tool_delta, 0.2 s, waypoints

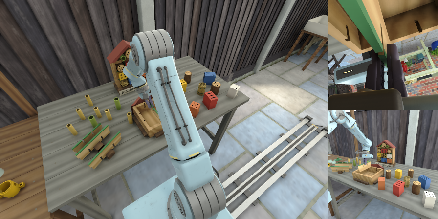R -73 589 567, 36 88 -30, 83 -16 53, 5. Base. Camera 716, 0 74 67, 100 0 0

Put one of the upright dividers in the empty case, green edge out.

R504499505501501500495
